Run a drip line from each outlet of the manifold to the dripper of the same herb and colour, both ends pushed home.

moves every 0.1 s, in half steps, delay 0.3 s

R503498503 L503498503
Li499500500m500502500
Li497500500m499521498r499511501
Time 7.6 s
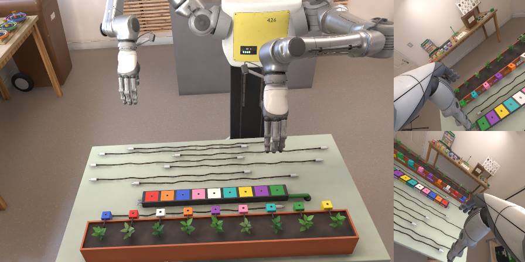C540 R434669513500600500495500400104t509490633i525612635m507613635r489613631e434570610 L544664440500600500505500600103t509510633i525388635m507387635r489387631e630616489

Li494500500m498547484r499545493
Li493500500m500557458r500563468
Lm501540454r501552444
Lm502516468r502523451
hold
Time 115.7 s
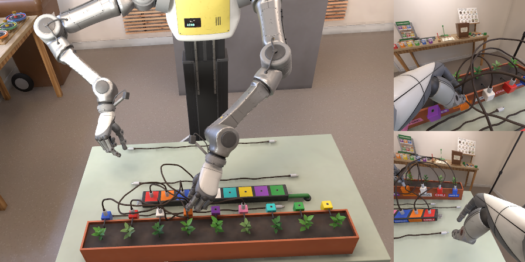C540 R419708477538591483459500409012t515531634i517571635m507547580r489544571e352628567 L483710415450587499499500600000t517460635i518440637m507453581r490456572e560642510

L497516506t503475491i505524490m500500496
L500520506t503476491r500500497
L502526504t503477491m500500497r500500497
L502532504t503476491m500500497r500500497
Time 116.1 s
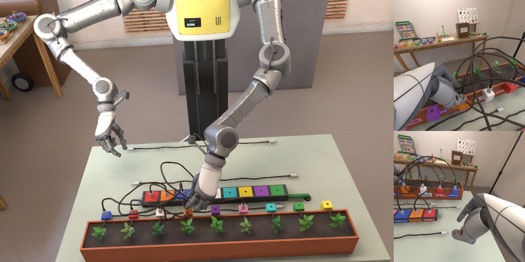C540 R419708477538591483459500409012t515531634i517571635m507547580r489544571e352628567 L482710415450587499499501600000t517459634i518442636m507453578r490456569e559643510

L500536506t503476491m500500497r500500497
L500540506t503476491m500500497r500500497
Lt503476491m500500497r500499497
L496538507t502481493i503519492m500500497r500499497
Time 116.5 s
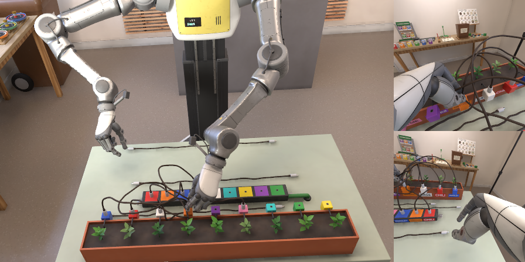C540 R419708478538591482459500409012t515531634i517571635m507547580r489544571e352628566 L483711415450586498499501600000t517460635i518443636m507453574r490456565e557644511

Lt501486496i502513495m500499498
Lt501491498i499509497m500499500r499499501
Lt501492498m500500502r499500503
Lt501491498m500501503r500500503
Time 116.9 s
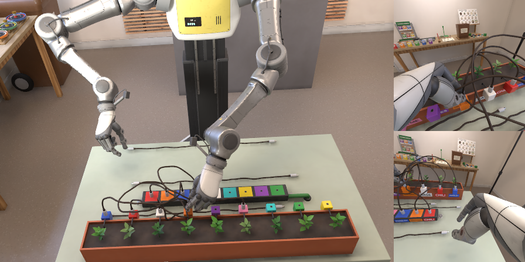C540 R419708478538591482459500409012t515531634i517571635m507547580r489544571e352628566 L483712415450586499499501600000t517459634i523442637m507453570r490455562e557644511

hold
Lt501491498m500500502r500500502
hold
hold
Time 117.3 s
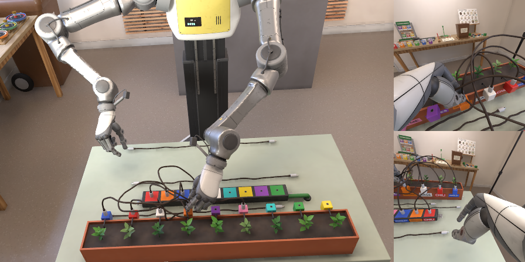C540 R419708478538591482459500409012t515531634i517571635m507547580r489544571e352628566 L483712415449586498499501600000t517459635i518442636m507453573r489455565e557644511

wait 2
R506484484504498498500 L496528507
R516466468511494497500 L496522507
R526444445518492492500 L496514507
R534430431522490491500 L496508507
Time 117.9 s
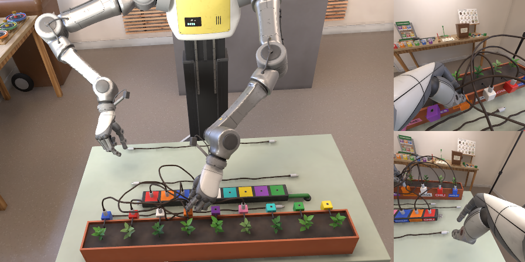C540 R419707477539591483459501409012t515531634i517571635m507547580r489544572e352628566 L483712415450586499499501600000t517460635i518442636m507453574r489455566e557644511

R539432422524488489500e536430416 L497502506e496494499
R540442418522488491500 L496496507
R541460410522488491500 Lt501489497m500500501
R545476403522488491500 L500498506i502510497
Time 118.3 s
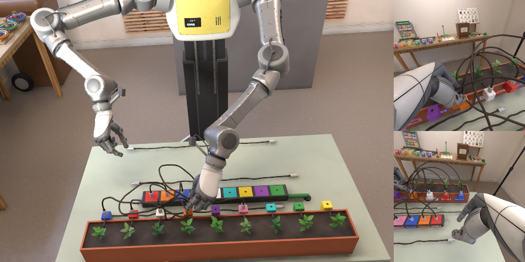C540 R425695464546589500467517407012t515531634i517571635m507547580r489544572e357616552 L482711415450587499499500600000t517460635i518442636m507453574r489455566e558643510

R548486400522490491500
R548492400522490491500 Lt501489497
R551500406521490492500 Lt501489497
R556512418517492494500
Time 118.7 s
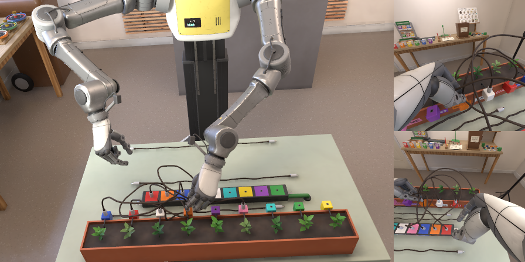C540 R434690444552584518476534409012t515531634i517571635m507547580r489544572e371610533 L482711415450587499499500600000t517461635i518443636m507453575r489455566e559642510

R558534445511494497500
R560556470507496498500
R561576496
R561584513e552550482
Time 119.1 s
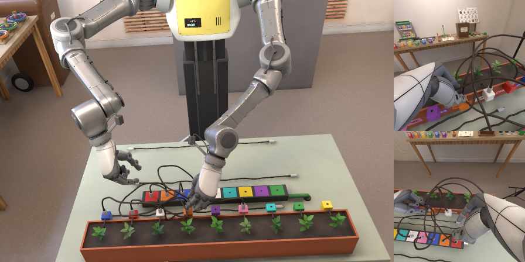C540 R445692427555577532485546413012t515531634i517571635m507547580r489544572e392616516 L482711415450587499499500600000t517461635i518443636m507453575r489455566e559642510

R551572522
R536550522 L500500506
R519526515
hold
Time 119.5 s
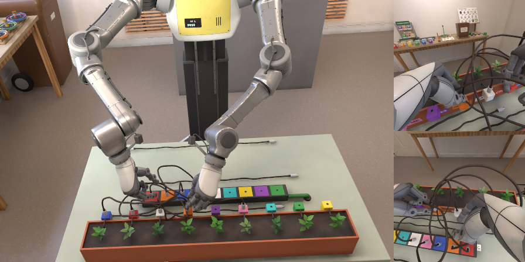C540 R457707428555577534486548413012t515531634i517571635m507547580r489544572e401625512 L482711415450587499499500600000t517461635i518442636m507453575r489455566e559642510

Lt501488496i501511496
hold
hold
R502498504
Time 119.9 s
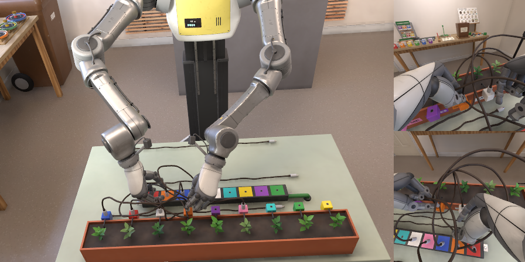C540 R460711429555577533485548413012t515531634i517571635m507547580r489544572e402627512 L482711415450587499499500600000t517460635i518442636m507453575r489455566e559642510

hold
R506502505
R512510508
R516516512t500501500i500499500
R518518513
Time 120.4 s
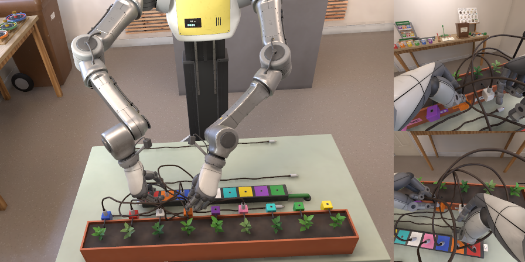C540 R460711429555577533485548413012t515531634i517571635m507547580r489544572e402627513 L482711415450587499499500600000t517460635i518442636m507453575r489455566e559642510

R516516512t500502500
R512512508t501508498i501493498m500500499r500500499
R507504504t500501500i500499500m499500500r500499500
R504500504i499500500r500499500
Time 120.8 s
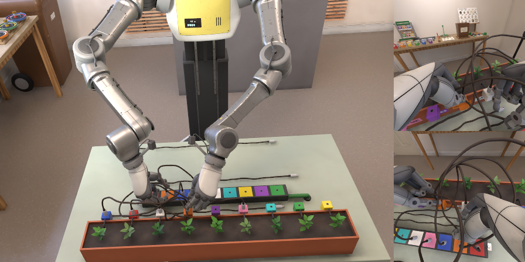C540 R463715431555577533485548413010t515532634i517570635m507547580r489544572e403629513 L482711415450587499499500600000t517460635i518442636m507453575r489455566e559642510

Ri499502501m500500501r500500501
Rt500502500i500499500r500501500
Rt501505500i500496500
Rt501505500i500495500
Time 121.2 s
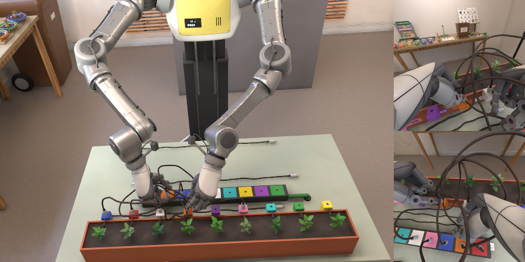C540 R464716432555577533485548413008t516534634i516568635m506547580r489543571e403630513 L482711415450587499499500600000t517460635i518442636m507453575r489455566e559642510

Rt501505500
Rt501504500i501495500
Rt501504500i501495500
Rt501504500i501495500
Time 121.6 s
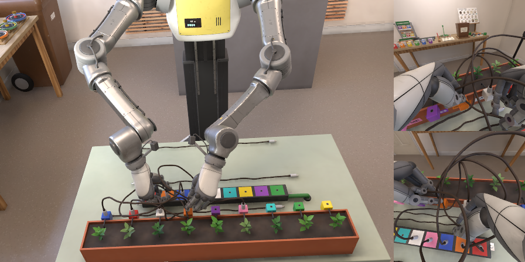C540 R464716432555577533485548413001t517539634i517564635m507547581r489544571e403630513 L482711415450587499499500600000t517460635i518442636m507453575r489455566e559642510

Rt501505500i501494500
Rt501506500i501493500
Rt501507499i501492498
Rt501508499i500495499
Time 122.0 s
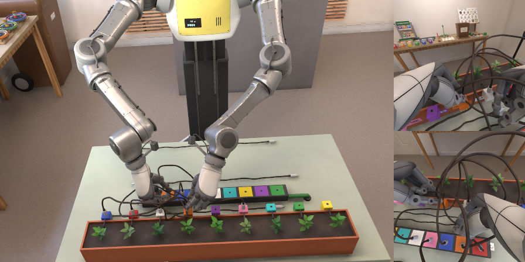C540 R464716432555577533485548413000t517542635i518561637m507547581r489544571e403630513 L482711415450587499499500600000t517460635i518442636m507453575r489455566e559642510

Rt502514495i502486495m500500498r500500499
Rt503524491i504477491m500500496r500500497
Rt504530487i506470486
Rt503529487m500500497r500500497
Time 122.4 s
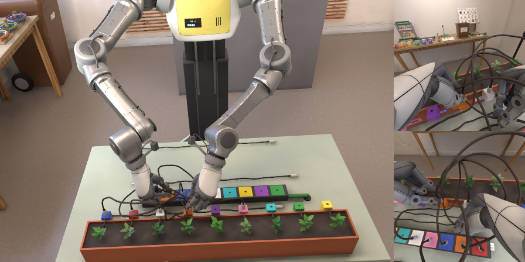C540 R464716432555577533485548413000t517543636i518558636m507547580r489544571e403630513 L482711415450587499499500600000t517460635i518442636m507453575r489455566e559642510

Rt503528488m500500497r500500497
Rt503528488m500500497r500500497
Rt503528488m500500497r500500497
Rt503528488m500500497r500501497
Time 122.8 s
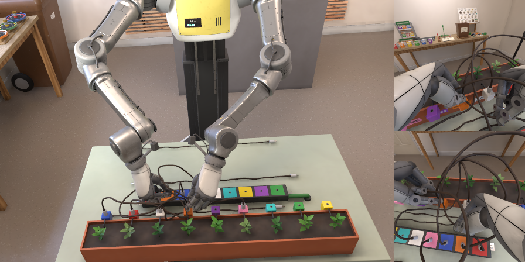C540 R464716432555577533485548413000t518545635i518556636m507547576r489544567e403630513 L482711415450587499499500600000t517460635i518442636m507453575r489455566e559642510

Rt503528488m500500497r500501497
Rt503528488m500500497r500501497
R499496504t503528487m500500497
Rt503528487m500501497r500501498
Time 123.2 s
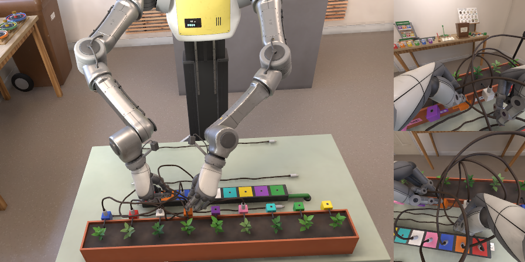C540 R464716432555577533485548413000t518545635i518556636m507547572r489545563e403630513 L482711415450587499499500600000t517460635i518442636m507453575r489455566e559642510

Rt503528487
R502498504t503528488r500501499
Rt503528488
Rt503528488
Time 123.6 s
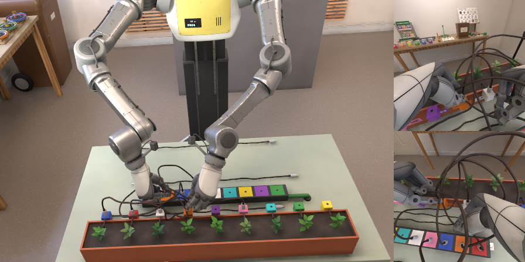C540 R463716432555577533485548413000t518545635i518556636m507548568r489546560e403630513 L482711415450587499499500600000t517460635i518442636m507453575r489455566e559642510

R496496504t503528488
R489492503t503528487
R483492504t503528487
R480492507t503528487
R480492507t503528488
R483492504t503528488
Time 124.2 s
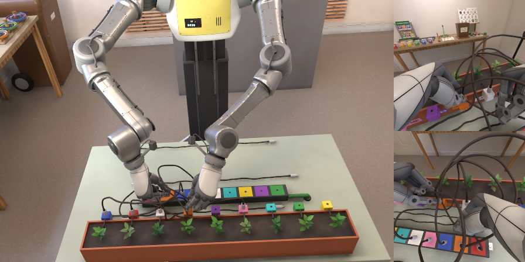C540 R462715431555577533485547413000t518545635i518556636m507548568r489546560e402629513 L482711415450587499499500600000t517460635i518442636m507453575r489455566e559642510

R486494503t503528488
R489494503t503528488
Rt503528488
Rt503528488
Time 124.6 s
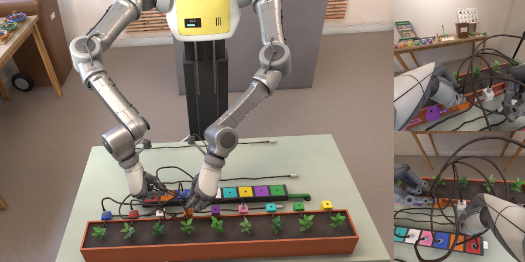C540 R458714432555577533485547413000t518545635i518556636m507548568r489546560e399629514 L482711415450587499499500600000t517460635i518442636m507453575r489455566e559642510

Rt503528487
Rt503528487
Rt503528488
Rt503528488
Rt503528488
Rt503528488
Rt503527488
Rt503527488
Rt503527488
Rt503527488
Rt503527488
Rt503527488
Rt503527488
Rt503527488 L503504506
Rt503527488 L503508506
Rt503527488 L503512506
Rt503527488 L503516506
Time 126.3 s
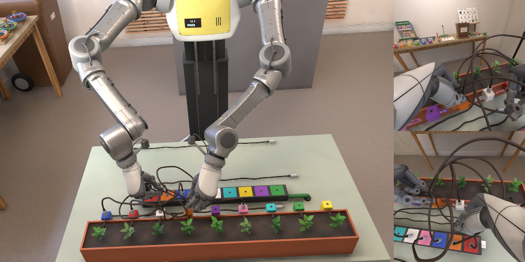C540 R457714432555577533485548413000t518546635i518556636m507548568r489546560e399629514 L482711415450587499499500600000t517460635i518442636m507453575r489455566e559642510

Rt503527488 L502516504
Rt503527488 L502518507
Rt503527488 L502522507
Rt503527488 L500524506
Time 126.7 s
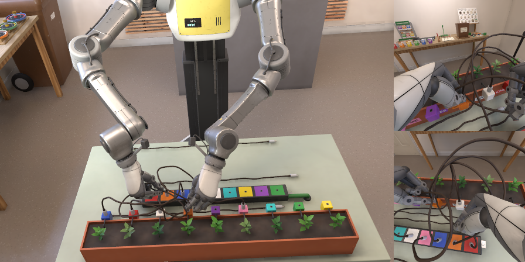C540 R457713432555577533485547413000t518546635i518556636m507548568r489546560e399629514 L482712415450587499499501600000t517460635i518442636m507453575r489455566e558643511

Rt503527488 L500524506
Rt503527488
Rt503527488
Rt503527488
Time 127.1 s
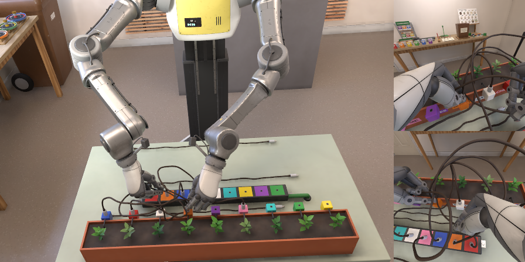C540 R457713432555577533485547413000t518546635i518556636m507548568r489546560e399629514 L482712415450586499499501600000t517460635i518442636m507453575r489455566e557643511

Rt503527488
Rt502519491i504480491m500500502r500499502 L500514506
Rt500503497i501497497m500499507r500498506 L500502506t501489497i502510497
Rt498490499i499510499m500500509r500498507 L500500506t501493498i501506498m500500501r500501501
Rt498487500i499513500r500499506 L499500507t500500499i500497499m500500503r500501503
R497492503t498487500i499512500m500501504r500499506 L500498508t499506499i499491499m500500505r500501505
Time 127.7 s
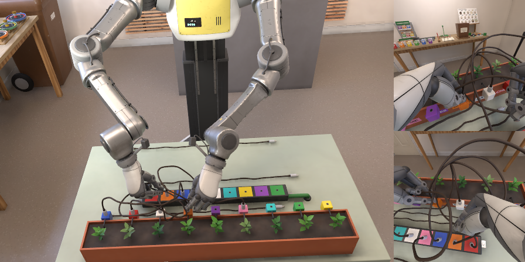C540 R457714432555577533485548413000t518545634i518556635m507548571r489545563e399629514 L482712415450587499499500600000t517460635i518442636m507453575r489455566e558643510

R494486500t499494500i499505500m500500502 L502494507t499507499i499490499
R488472495t500499500i499501500e508488491 L514478505t499507500i499491500r500500503
R482458487m500499501e508482491 L529458504t499503500i499496500
R472442480m500499501e505476494 L541436505
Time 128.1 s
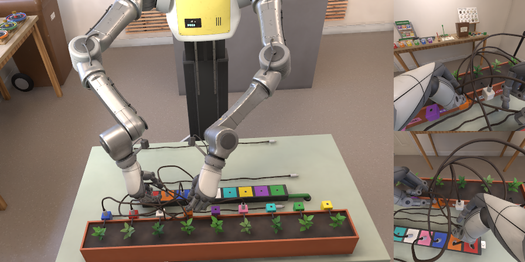C540 R456713432555577533485548413011t515531634i517569635m507548578r489543571e399628514 L482712415450587499499500600005t516465634i517435635m507453580r489457571e559643510

R465430476t500501500i500499500m500499501 L544422505t500499500i500501500r500500499
R456422471m500499501 L546412509e559436489
R451422474 L543410518
R454432506 L540416534
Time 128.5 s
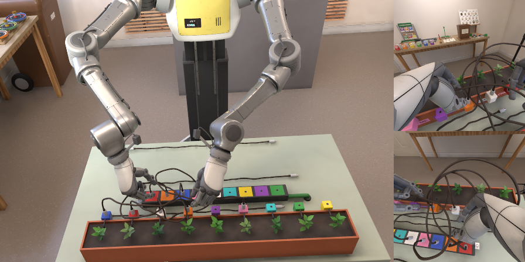C540 R451702427555577533485547413010t516532634i516569635m507547579r489543571e397622514 L489700415450587499498501600009t516468634i516431635m507453580r489456572e570636509

R464446543 L533426552
R479468559497498506500 L530452560503500494500
R493484556498496511500e467472518 L530478560502500489500
R500496559497492521500 L538498568502500480500
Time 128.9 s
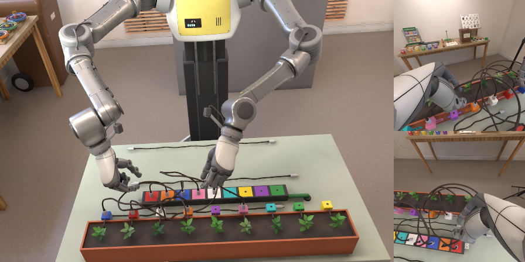C540 R441689427555577533485547413009t516533634i516568635m507547580r489543571e390615517 L497684421450587498498501600008t516467634i517432635m507453580r489456571e586626510

R500498571494490527500 L552502583503502473500e550464516
R500496584493488531500 L557498595501502469500
R500494589493488531500 L557496601503500467500
R498496588493488531500 L557498601503500467500
